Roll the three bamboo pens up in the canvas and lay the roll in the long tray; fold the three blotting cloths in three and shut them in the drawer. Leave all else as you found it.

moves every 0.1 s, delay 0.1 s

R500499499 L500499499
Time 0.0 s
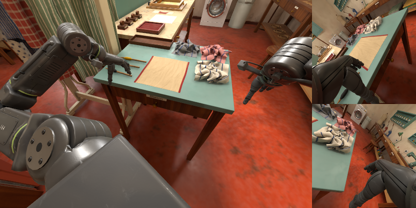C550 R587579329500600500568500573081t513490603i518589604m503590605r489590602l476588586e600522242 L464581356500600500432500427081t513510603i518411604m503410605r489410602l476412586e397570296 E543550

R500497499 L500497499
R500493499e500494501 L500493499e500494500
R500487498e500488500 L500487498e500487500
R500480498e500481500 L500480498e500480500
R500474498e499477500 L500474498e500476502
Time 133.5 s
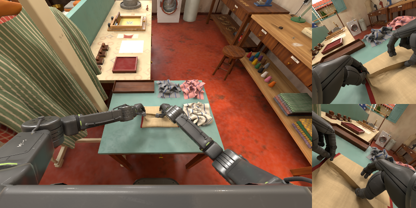C555 R511670353475597504499495600036t512515604i520563605m505564606r491534556l482533550e568620267 L482668351531595501501501400000t514450598i520452606m504467598r492464547l482465543e413594288 E500554

R509501499e501501498
hold
hold
hold
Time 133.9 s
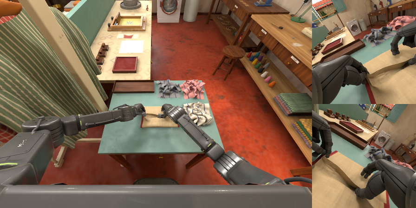C555 R514670353475597505500495600036t512515604i520563605m505564606r492534556l482533550e569621266 L482668351531595501501501400000t514450598i520452606m504467598r492464547l482465543e413594288 E500554

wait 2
R502499499500500499500
R504500500500500498500
R508500500500500497500
R510500500500500496500
R511500500500500496500
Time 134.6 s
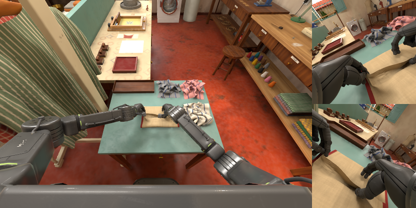C555 R515671353477597505500495600036t512515604i520563605m505564606r492534556l482533550e570620266 L482668351531595501501501400000t514450598i520452606m504467598r492464547l482465543e413594288 E500554

R511500500501500496500
R511500499501500496500
R511500499500500496500
R510500499500500496500
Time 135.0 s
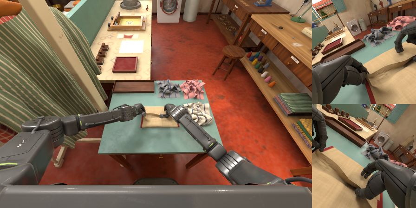C555 R519671353482598505500495600036t512515604i520563605m505564605r492534556l482533550e571620266 L482668351531595501501501400000t514450598i520452606m504467598r492464547l482465543e413594288 E500554

R510500500500500496500
R510500500500500496500
R511500500500500495500
R511500499500500495500
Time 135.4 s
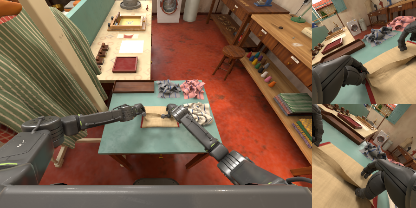C555 R523671353487599505499495600036t512515604i520563605m505564605r491534556l482533550e572620266 L482668351531595501501501400000t514450598i520452606m504467598r492464547l482465543e413594288 E500554

R511500499500500495500
R511500499499501495500
R510499500499501495500
R510499500499501495500
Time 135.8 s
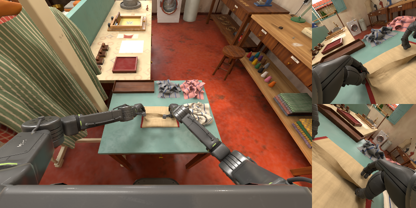C555 R527671353493600505499495600036t512515604i520563605m505564605r491534556l482533550e574619266 L482668351531595501501501400000t514450598i520452606m504467598r492464547l482465543e413594288 E500554

R510499500500500495500
R509499499500500495500
R507499499
hold
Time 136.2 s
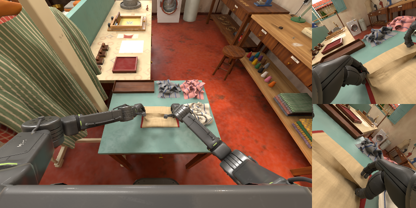C555 R530671353498600504500496600036t512515604i520563605m505564606r491534556l482533550e575619267 L482668351531595501501501400000t514450598i520452606m504467598r492464547l482465543e413594288 E500554

R502500499500500499500
hold
hold
hold
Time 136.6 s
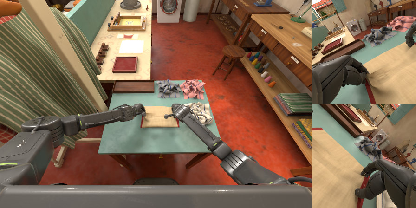C555 R531671353500600504499496600036t512515604i520563605m505564605r491534556l482533550e575619267 L482668351531595501501501400000t514450598i520452606m504467598r492464547l482465543e413594288 E500554

hold
Lt502490494
Lt501498499i498511495m501495503r500500501l500500501
Lt500515505i500500498m502485506r500501503l501501504
Lt499526507i500493500m501479507r500503506l501502506
Lt499530508i500491500m501479507r500502507
Lt499536508i499490500m501481507l500501503
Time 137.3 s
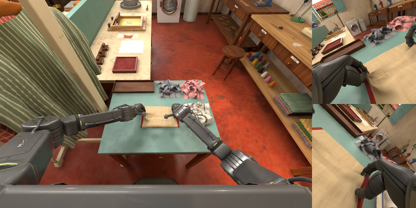C555 R531671353500600504499496600036t512515604i520563605m505564605r492534556l482533550e575619267 L482668351531595501501501400000t514451597i520451605m504463598r492466551l482467547e413594288 E500554

Lt498537507i499491500m501485505
Lt499512501i499498500m500495501l500500501
Lt500498500i500501500l500500501
Lt500492499
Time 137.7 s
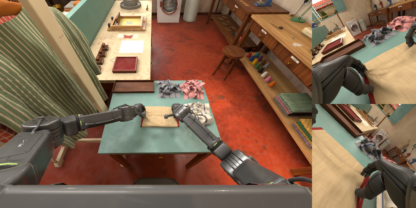C555 R531672353500600504499496600036t512515604i520563605m505564606r492534556l482533550e575619267 L482668351531595501501501400031t512486605i520441605m505444605r492466555l482467549e413594288 E500554

Lt500493500
Lt500496500i500501500
hold
hold
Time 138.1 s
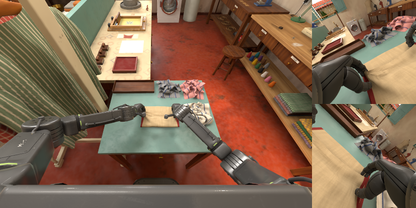C555 R531672353500600504499496600036t512515604i520563605m505564606r491534556l482533550e575619267 L482668351531595501501501400023t513478605i520443605m505443605r492466555l482467550e413594288 E500554

R501496501 L501498501500500501500t500503500i500498500m500497500
R501493503 L500496503500500503500t500508500i500492500m500491500
R501489505501500500500 L500493505500500504500t500509500i500492500e504491510
R502487505502500500500 L499490505500501506500i500494500e503489511
R502486504 L498489503500501506500
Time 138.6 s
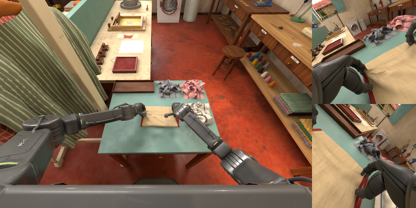C555 R532670354500600504500496600036t512515604i520563605m505564605r492534556l482533550e575618267 L482668352529596501501500400032t513482605i520439605m505438605r492466555l482467550e413593289 E500554

R503486502502500501500 L497488501499501507500t500501500
R502486498504500501500 L495488499499500507500t500506500i500494500m500494500
R502486495506500500500 L493488497500500508500t500511500i500489500m500489500
R503487491507500500500 L489487494500500508500t500516500i500484500m500484500
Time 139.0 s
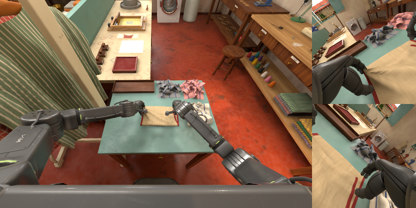C555 R532665356500600507500493600036t512515604i520563605m505564605r491534556l482533550e577618267 L481664353521598500500500400042t513488605i520434605m505434605r492466555l482467550e413590292 E500554

R503488487508500500500 L485487491500500508500t500513500i500487500m500487500
R504488483508500500500 L481487486500500508500
R504488479508500500500 L478486483500500508500
R504489475508501500500e514502476 L474486480500500508500
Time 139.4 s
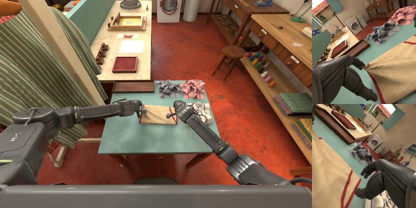C555 R533661352500599516499484599036t512515604i520563605m505564606r492534556l482533550e580619262 L476660350512599500500500400074t512504605i520417606m505417606r492466555l482467550e410587291 E500554

R504489472508500500500 L472486478500500508500
R504491473507500500500 L474488478500500507500
R503493477505500500500 L479490481500500505500
R503496486 L487494488e490492495
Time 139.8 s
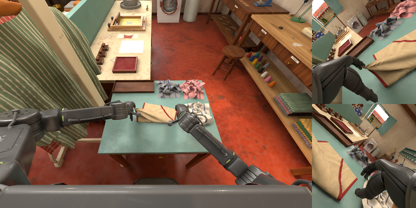C555 R535657344500597525500475597036t512515604i520563605m505564605r492534556l482533550e585620253 L466655344503600500500500400075t512505605i520417606m505417605r492466555l482467550e402583288 E500554

R501499493
L498499499
hold
L500499499
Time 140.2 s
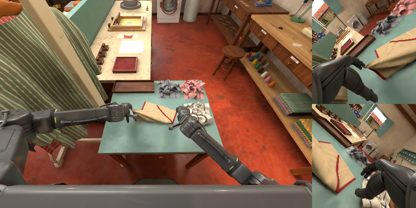C555 R535656341500596527500473596036t512515604i520563605m505564605r491534556l482533550e586620250 L463654341500600500500500400075t512505605i520417606m505417605r492466555l482467550e399581286 E500554

L500499498500500501500
hold
R501499499
Re501503502 Le499502501
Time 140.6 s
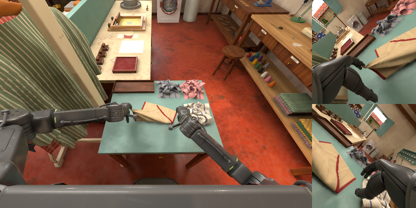C555 R535656341500596527500473596036t512515604i520563605m505564606r492534556l482533550e586620250 L463654341500600500500500400075t512505605i520417606m505417605r492466555l482467550e399581286 E500554

R501498500e502508503 Le498505501
Re503513504 L500498499e496508501
R500498499e503517505 Le496510501
Re503519505 Le495511501
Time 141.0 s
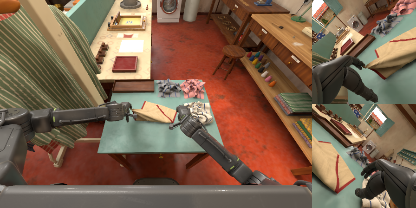C555 R535654341500596527500473596036t512515604i520563605m505564605r492534556l482533550e587620250 L463651341500600500500500400075t512505605i520417606m505417605r492466555l482467550e399580286 E500554

R500499499e503520506 Le496512501
Re503520507 L500500499e496512501
R500500499e502518506 Le496512501
Re502515505 Le497510501
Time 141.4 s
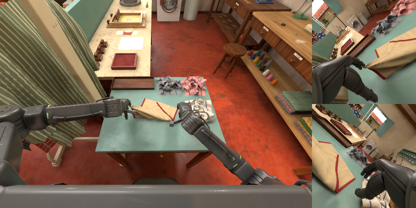C555 R535646341500596527500473596036t512515604i520563605m505564605r492534556l482533550e588619252 L463643341500600500500500400076t512505605i520417606m505417605r492466555l482467550e397576286 E500554

R500500499
hold
hold
hold
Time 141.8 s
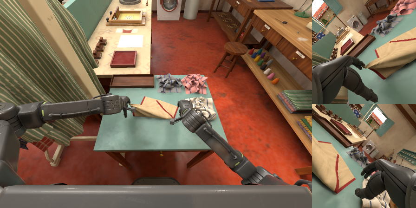C555 R535642341500596527500473596036t512515604i520563605m505564605r492534556l482533550e588618253 L463639341500600500500500400076t512505605i520417606m505417605r492466555l482467550e396575286 E500554

R494497502498498500500t500498500i500502500m500502500
R488493506495496499500t500492500i500508500m500507500
R479489511491493498500t500487500i500513500m500513500
R474488515489491498500t500486500i500514500m500514500
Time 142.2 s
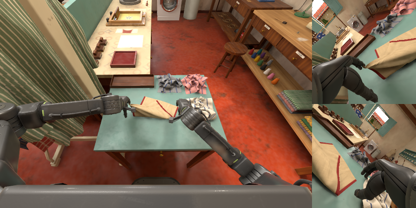C555 R534641342500597525498475597040t512513604i520566605m505566606r491534556l482533550e587618255 L463639341500600500500500400076t512505605i520417606m505417605r492466555l482467550e396575287 E500554

R470489516487490498500
R470490516487490498500
R469492515487489498500e481486546
R469493514487489498500e493473553
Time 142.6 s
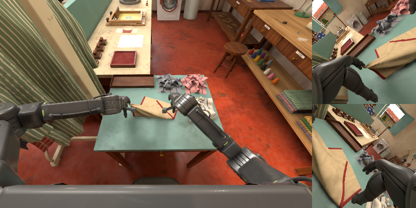C555 R523637347501600509486491599068t512499604i520579605m505580606r492534556l482533550e580616268 L463639341500600500500500400076t512505605i520417606m505417605r492466555l482467550e396575286 E500554

R470495514487489498500e496466554
R471496514487490498500e491465549
R471498513487490498500e482469541
R470499512487490498500e476473536
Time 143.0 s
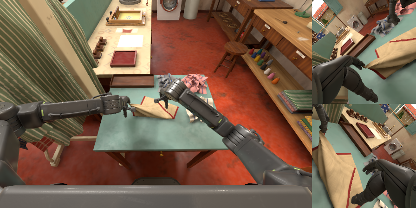C555 R513636351503600495474505596068t512499604i520580605m505580606r492534556l482533550e577606285 L463639341500600500500500400076t512505605i520417606m505417605r492466555l482467550e396574286 E500554

R469501511488491497500e472472533
R467504511489492497500e469470531
R465508512490492496500e464469528
R464513511491492496500e458469525 L501500499
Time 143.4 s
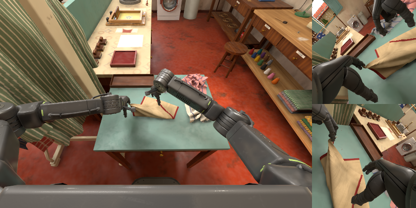C555 R501637355509597479463523590068t512499604i520580605m505580606r492534556l482533550e568596297 L463639341500600500500500400076t512505605i520417606m505417605r492466555l482467550e396574286 E500554

R466516510491492496500e454471521
R469518509491493496500e451472515
R477518507492494496500e453477509
R484517505493494497500e457482504
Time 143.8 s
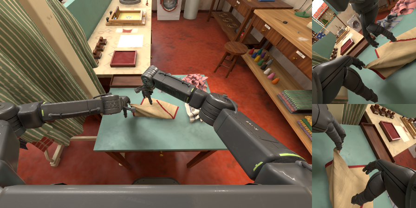C555 R490642359517594469457535583068t512499604i520580605m505580606r492534556l482533550e553586305 L463639341500600500500500400076t512505605i520417606m505417605r492466555l482467550e396574286 E500554

R491516501e471489500
R496517498e482495499
R499518495e491500498
R501517493e495504499
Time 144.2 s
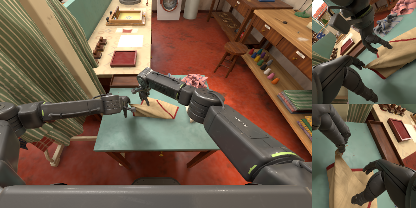C555 R486649359521591465454541579068t512499604i520580605m505580606r492534556l482533550e542581306 L463639341500600500500500400076t512505605i520417606m505417605r492466555l482467550e397574286 E500554

R500513492
R500509491
R501505490
R503502490
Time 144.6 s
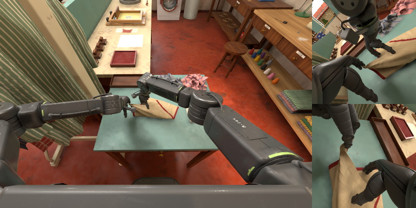C555 R486653357520592465454540579068t512499604i520580605m505580606r492534556l482533550e541583305 L463639341500600500500500400076t512505605i520417606m505417605r492466555l482467550e396574286 E500554

R504500490
R504499490
R505499489
R506499489
